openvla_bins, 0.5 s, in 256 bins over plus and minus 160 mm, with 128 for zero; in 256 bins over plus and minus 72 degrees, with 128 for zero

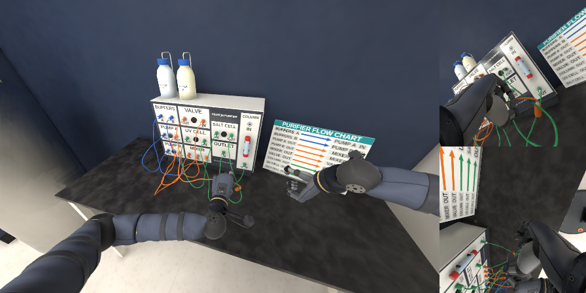R 235 111 530, -58 -18 79, 31 85 42, 20, tips 17 22 106, 17 72 108, 6 43 74, -10 40 65, -21 39 60. L 43 144 627, 18 8 98, -11 99 -6, 0, tips 18 -38 106, 19 -50 107, 7 -45 63, -10 -43 56, -22 -42 51. Base. Head 4 34. Camera 625, 0 -83 -56

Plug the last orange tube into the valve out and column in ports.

128 128 128 128 128 128 53 128 128 128 128 128 128 128 128 128 128 128 128 128 128 128 145 126 128 141 148 124 0 128 128 128 128 128 128 128 128 128 128 128 128 128 128 128 128 128 128 128 128
